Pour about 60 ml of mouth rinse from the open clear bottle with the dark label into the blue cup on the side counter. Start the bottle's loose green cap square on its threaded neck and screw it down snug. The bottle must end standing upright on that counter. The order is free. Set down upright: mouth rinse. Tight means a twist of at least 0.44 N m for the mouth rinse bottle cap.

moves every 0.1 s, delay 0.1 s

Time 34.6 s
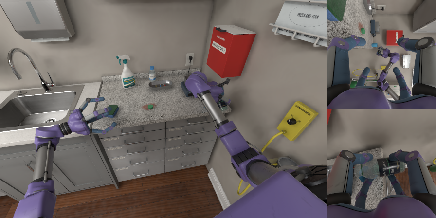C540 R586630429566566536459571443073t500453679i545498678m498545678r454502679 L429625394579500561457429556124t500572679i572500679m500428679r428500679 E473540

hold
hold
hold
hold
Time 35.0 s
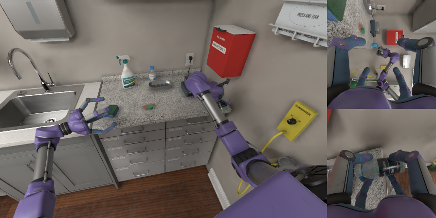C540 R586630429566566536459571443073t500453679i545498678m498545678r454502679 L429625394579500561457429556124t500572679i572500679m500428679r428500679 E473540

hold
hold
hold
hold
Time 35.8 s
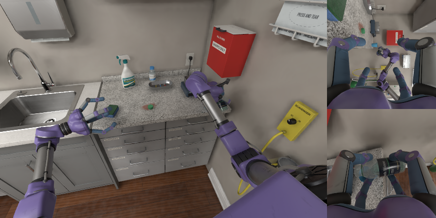C540 R586630429566566536459571443073t500453679i545498678m498545678r454502679 L429625394579500561457429556124t500572679i572500679m500428679r428500679 E473540

hold
hold
hold
hold
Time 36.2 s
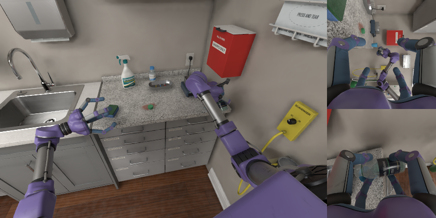C540 R586630429566566536459571443073t500453679i545498678m498545678r454502679 L429625394579500561457429556124t500572679i572500679m500428679r428500679 E473540

hold
hold
hold
hold
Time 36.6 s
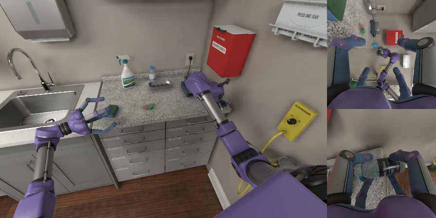C540 R586630429566566536459571443073t500453679i545498678m498545678r454502679 L429625394579500561457429556124t500572679i572500679m500428679r428500679 E473540

hold
hold
hold
hold
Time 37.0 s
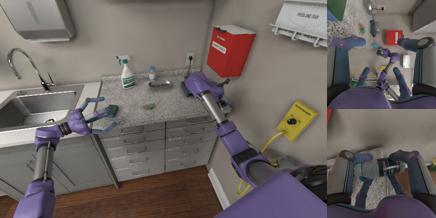C540 R586630429566566536459571443073t500453679i545498678m498545678r454502679 L429625394579500561457429556124t500572679i572500679m500428679r428500679 E473540

hold
hold
hold
hold
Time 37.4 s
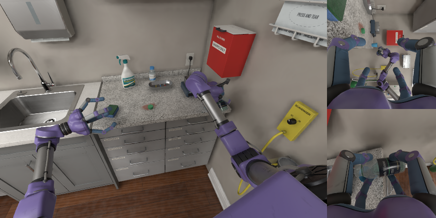C540 R586630429566566536459571443073t500453679i545498678m498545678r454502679 L429625394579500561457429556124t500572679i572500679m500428679r428500679 E473540

hold
hold
hold
hold
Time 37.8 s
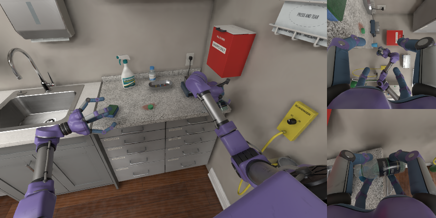C540 R586630429566566536459571443073t500453679i545498678m498545678r454502679 L429625394579500561457429556124t500572679i572500679m500428679r428500679 E473540

hold
hold
hold
hold
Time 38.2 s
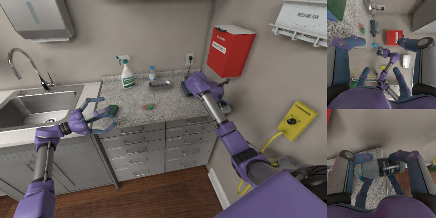C540 R586630429566566536459571443073t500453679i545498678m498545678r454502679 L429625394579500561457429556124t500572679i572500679m500428679r428500679 E473540

hold
hold
hold
hold
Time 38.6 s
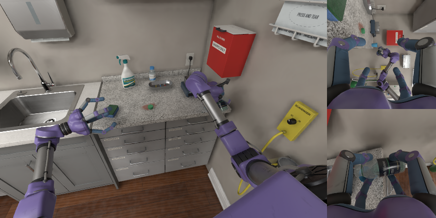C540 R586630429566566536459571443073t500453679i545498678m498545678r454502679 L429625394579500561457429556124t500572679i572500679m500428679r428500679 E473540

hold
hold
hold
hold
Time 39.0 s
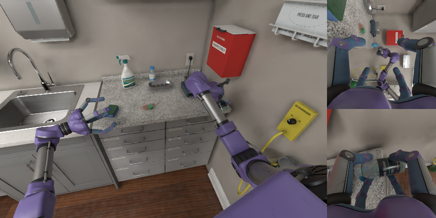C540 R586630429566566536459571443073t500453679i545498678m498545678r454502679 L429625394579500561457429556124t500572679i572500679m500428679r428500679 E473540

hold
hold
hold
hold
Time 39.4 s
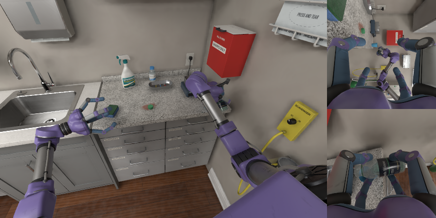C540 R586630429566566536459571443073t500453679i545498678m498545678r454502679 L429625394579500561457429556124t500572679i572500679m500428679r428500679 E473540

hold
hold
hold
hold
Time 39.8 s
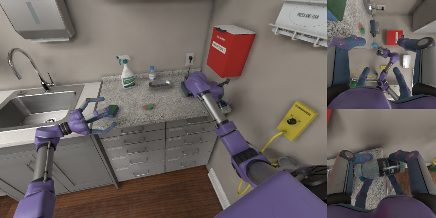C540 R586630429566566536459571443073t500453679i545498678m498545678r454502679 L429625394579500561457429556124t500572679i572500679m500428679r428500679 E473540

hold
hold
hold
hold
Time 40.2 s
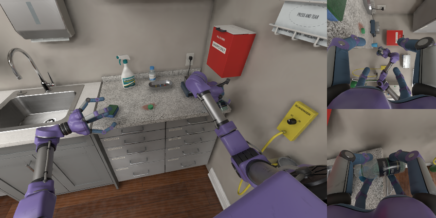C540 R586630429566566536459571443073t500453679i545498678m498545678r454502679 L429625394579500561457429556124t500572679i572500679m500428679r428500679 E473540

R500499499503500501500
R500498499506500503500
R497497498509500505500
R491496498511499506500
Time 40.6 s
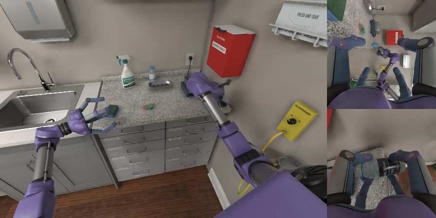C540 R586630429564566540457573447073t500453679i545498678m498545678r454502679 L429625394579500561457429556124t500572679i572500679m500428679r428500679 E473540

R480496497512495508500
R471496497511492509500
R462496497510490510500
R456496498508488510500
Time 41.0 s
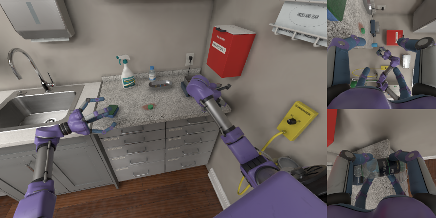C540 R576628428552565555452576456073t500453679i545498678m498545678r454502679 L429625394579500561457429556124t500572679i572500679m500428679r428500679 E473540

R454496498508487509500
R453496498508487509500
R453497497508487509500
R453497498507486509500
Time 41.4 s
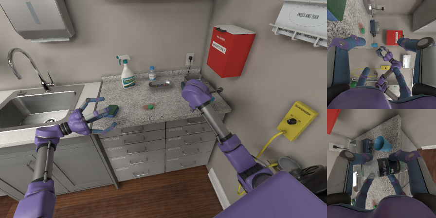C540 R556626427532563570450574456073t500453679i545498678m498545678r454503679 L429625394579500561457429556124t500572679i572500679m500428679r428500679 E473540

R452499498507486509500
R451500499507486509500
R451501499506485509500
R451503499505485509500
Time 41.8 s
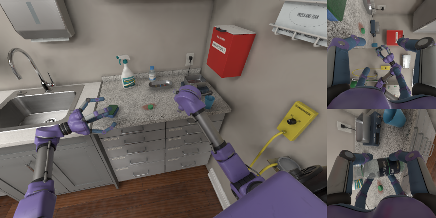C540 R535626427509559580449572453073t500453679i545498678m498545678r454503679 L429625394579500561457429556124t500572679i572500679m500428679r428500679 E473540

R451504499505485508500
R450504499505486508500
R451504500505486508500
R451504500505485508500
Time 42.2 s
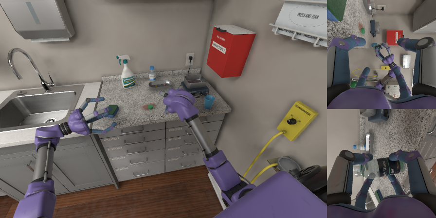C540 R513627426486553584451570448073t500453679i545498678m498545678r454503679 L429625394579500561457429556124t500572679i572500679m500428679r428500679 E473540

R451504500505485508500
R450504499505485508500
R450504500505485508500
R450504500505485508500
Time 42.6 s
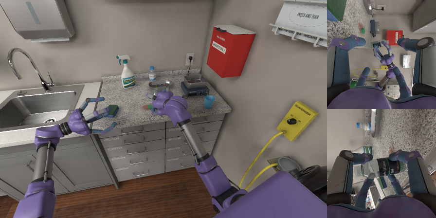C540 R492628426463544582455569443073t500453679i545498678m498545678r454503679 L429625394579500561457429556124t500572679i572500679m500428679r428500679 E473540

R450504500505485508500
R451505500505486508500
R454509500505486508500i487503496m501487496
R458515500504487507500
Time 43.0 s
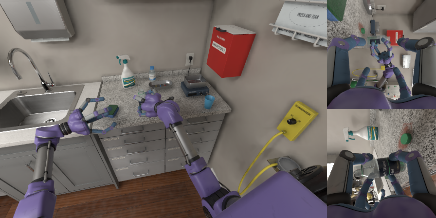C540 R470630425443534575460568439073t500453679i545498678m498545678r454503679 L429625394579500561457429556124t500572679i572500679m500428679r428500679 E473540

R469521501503491506500
R481524500502494504500
R492522499
R497517500
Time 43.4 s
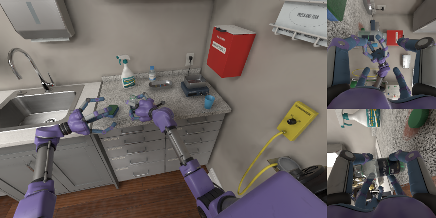C540 R459638425433526569462568437072t500453679i545498678m497545678r454503679 L429625394579500561457429556124t500572679i572500679m500428679r428500679 E473540

R499512500
R500509500
R500505500
hold
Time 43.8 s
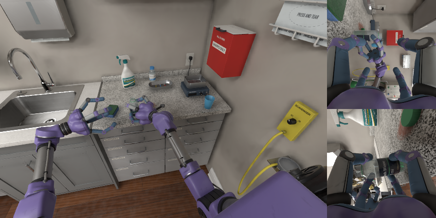C540 R458643425432526569462568437072t500453679i545498678m497544678r454502679 L429625394579500561457429556124t500572679i572500679m500428679r428500679 E473540

Rm503489497r514496496
hold
hold
Rt500504499i494502498m502494498r507498498
